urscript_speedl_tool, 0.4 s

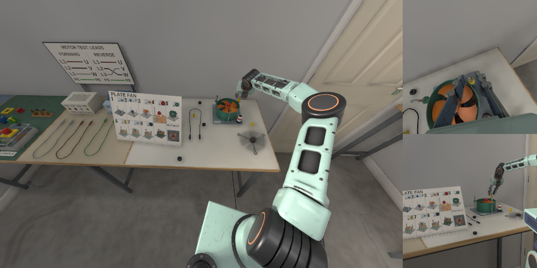R 271 570 782, 10 79 60, 99 0 -16, 32. Base. Camera 709, 0 79 62, 100 0 0

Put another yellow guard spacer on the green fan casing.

speedl(in_tool([-0.046, 0.066, -0.101, -0.06, -0.04, 0.06]), a=5)
rq_move(185)
set_base([0.000, 0.000, 0.000])
